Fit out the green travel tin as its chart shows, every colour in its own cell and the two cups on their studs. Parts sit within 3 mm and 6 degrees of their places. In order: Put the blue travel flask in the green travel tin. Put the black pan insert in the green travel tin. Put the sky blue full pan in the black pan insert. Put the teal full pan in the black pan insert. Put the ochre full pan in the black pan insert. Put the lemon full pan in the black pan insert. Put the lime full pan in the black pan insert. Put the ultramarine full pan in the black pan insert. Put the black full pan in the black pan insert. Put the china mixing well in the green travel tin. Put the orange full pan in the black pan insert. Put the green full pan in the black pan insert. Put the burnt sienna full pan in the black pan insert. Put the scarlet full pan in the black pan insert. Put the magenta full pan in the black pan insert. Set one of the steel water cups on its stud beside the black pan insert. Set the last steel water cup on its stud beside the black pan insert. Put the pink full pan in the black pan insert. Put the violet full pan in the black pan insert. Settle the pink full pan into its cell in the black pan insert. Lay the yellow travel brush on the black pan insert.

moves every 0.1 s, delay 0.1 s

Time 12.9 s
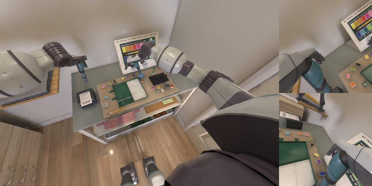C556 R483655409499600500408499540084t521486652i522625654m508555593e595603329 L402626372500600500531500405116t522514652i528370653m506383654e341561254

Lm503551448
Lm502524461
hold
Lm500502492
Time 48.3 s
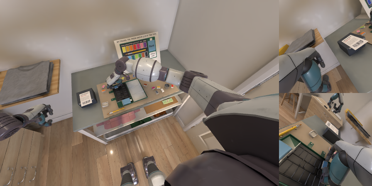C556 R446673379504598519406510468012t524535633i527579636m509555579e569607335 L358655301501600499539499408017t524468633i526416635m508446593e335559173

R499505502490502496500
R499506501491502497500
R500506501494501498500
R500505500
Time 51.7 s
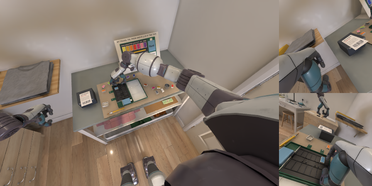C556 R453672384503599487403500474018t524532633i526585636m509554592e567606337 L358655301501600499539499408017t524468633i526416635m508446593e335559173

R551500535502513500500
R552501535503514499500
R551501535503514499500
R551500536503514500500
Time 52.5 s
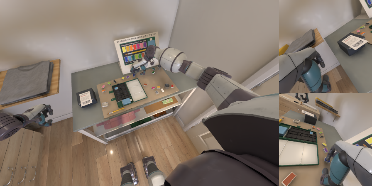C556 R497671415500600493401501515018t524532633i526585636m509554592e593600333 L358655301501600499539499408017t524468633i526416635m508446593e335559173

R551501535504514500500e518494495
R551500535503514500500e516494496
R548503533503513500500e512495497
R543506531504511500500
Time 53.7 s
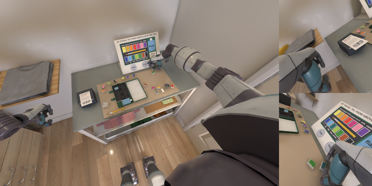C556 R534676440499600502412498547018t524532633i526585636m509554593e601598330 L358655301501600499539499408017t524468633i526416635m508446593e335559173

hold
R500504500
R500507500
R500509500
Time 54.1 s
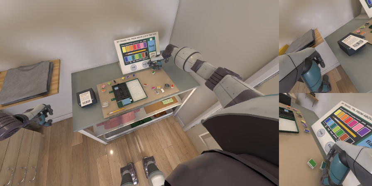C556 R534677440499600502412498547018t524532633i526585636m509554593e601598330 L358655301501600499539499408017t524468633i526416635m508446593e335559173

R499507500
hold
R500501500
hold
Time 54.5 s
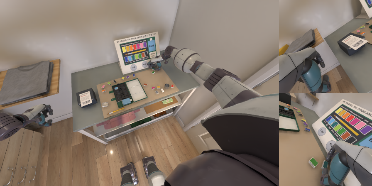C556 R534679440499600502412498547018t524532633i526585636m509554593e600599329 L358655301501600499539499408017t524468633i526416635m508446593e335559173

hold
Rt500502500i500498500
Rt500505500i500494500
hold
Ri500494500
Rt500498500i500499499
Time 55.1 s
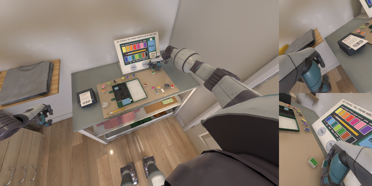C556 R534679440499600502412498547012t524535634i526581636m509554593e600599329 L358655301501600499539499408017t524468633i526416635m508446593e335559173

Rt501501499i501497498m500500498
R500499500m500500496
R500495500t501504499i501496499
R499488499m500500496
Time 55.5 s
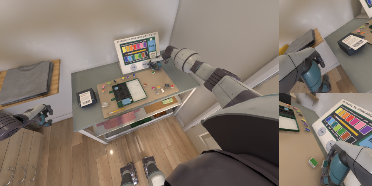C556 R534679440499600502412498547013t524534633i526579635m509554591e600599329 L358655301501600499539499408017t524468633i526416635m508446593e335559173

R492481494500498500500t500504499i500496499m500500496
R484478487500495501500t500505498i500495498m500500496
R472482477501491502500t500506498m500500496e509496497
R462489469501489502500t500507497i501494498m500500496
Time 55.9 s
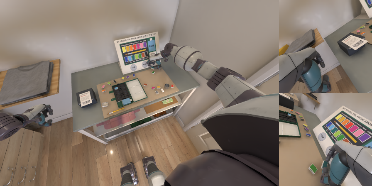C556 R529671437498600502410497543012t524534634i526579635m509554586e603597329 L358655301501600499539499408017t524468633i526416635m508446593e335559173

R454494464501487503500
R451498462501486503500m500500496
R450500462502486503500
R450500462502486503500e492509499
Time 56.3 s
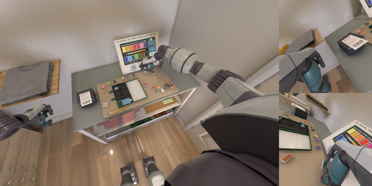C556 R510669422494600504403493525012t524535634i526579636m509554581e604599327 L358655301501600499539499408017t524468633i526416635m508446593e335559173

R451500462502486503500m500501498e490508500
R451499462502485503500e487509501
R451500461502485503500e484511501
R451501461502486503500e483512501
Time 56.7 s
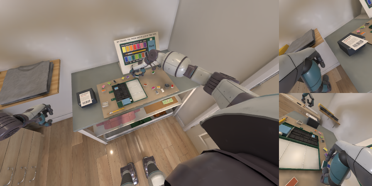C556 R489669406489599507401489504012t524535633i526579636m509555579e600603327 L358655301501600499539499408017t524468633i526416635m508446593e335559173

R451500462503486503500e481511502
R451499462503486503500
R451500462503486502500
R452501462503486502500
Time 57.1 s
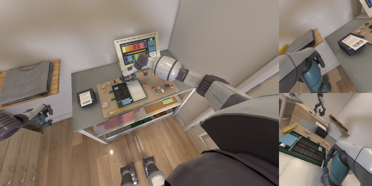C556 R471669392485599508402486486012t524535633i526579636m509555579e592607327 L358655301501600499539499408017t524468633i526416635m508446593e335559173

R455503465503487502500
R461505469502489502500e476508503
R473508479501493501500
R486510489501496501500
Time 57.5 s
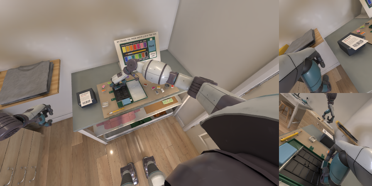C556 R450671376481598509407485466012t524535633i526579636m509555579e581612328 L358655301501600499539499408017t524468633i526416635m508446593e335559173

R495507496
R499503499
R500500500
hold
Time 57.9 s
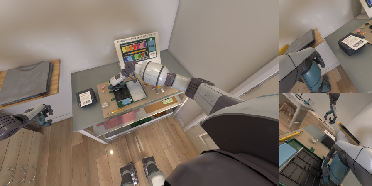C556 R448673374480598510408485464012t524535633i526579636m509555579e578613328 L358655301501600499539499408017t524468633i526416635m508446593e335559173

hold
hold
R500504500496500498500
R500508500492500496500
R499508500
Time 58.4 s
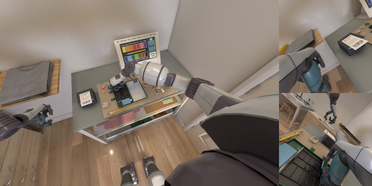C556 R448674374481598508408485465012t524535633i526579636m509555579e578613328 L358655301501600499539499408017t524468633i526416635m508446593e335559173

R500506500
R502503499
R503501499499500499500
R501502500496500494500
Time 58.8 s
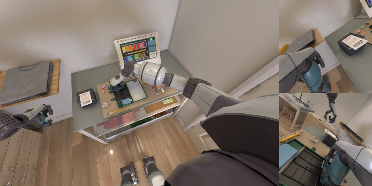C557 R448677373483599502407485465012t524535633i526579636m509555579e576614329 L358655301501600499539499408017t524468633i526416635m508446593e335559173

R498504501494501488500
R496505502493501487500
R496504502494501489500
R498503501497500494500
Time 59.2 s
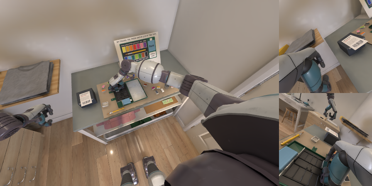C556 R448677373494600497406493467012t524535633i526579636m509555579e569611333 L358655301501600499539499408017t524468633i526416635m508446593e335559173

Rt501506498m500501500
R500502500500500500500
hold
Rt501504499i501495498
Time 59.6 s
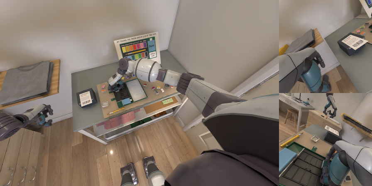C556 R448678374502600493406499467012t524535633i526579636m509556579e565610334 L358655301501600499539499408017t524468633i526416635m508446593e335559173

R500501500t500501500i500498500
Rt500499500i500501500
R500500500
Rt500498500i500502500
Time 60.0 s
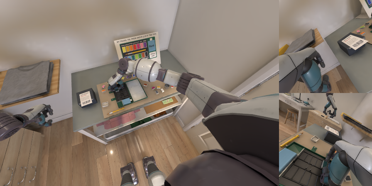C556 R448678374502600493406499467013t524535633i526580636m509556579e566610334 L358655301501600499539499408017t524468633i526416635m508446593e335559173

Rt500498500
Rt500497500i500503500
hold
Rt500499500i500503499m500499505
